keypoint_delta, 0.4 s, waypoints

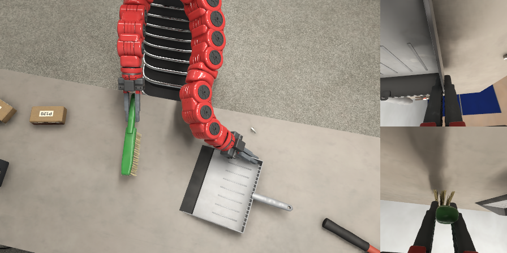R -211 932 374, -4 59 -81, 100 0 -5, 22. L 205 989 240, 72 64 -25, 34 -1 94, 3. Camera 1796, -1 94 34, 100 2 0

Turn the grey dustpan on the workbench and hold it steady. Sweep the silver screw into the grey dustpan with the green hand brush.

R556500488611497505565497525 L554501494459500419448500436
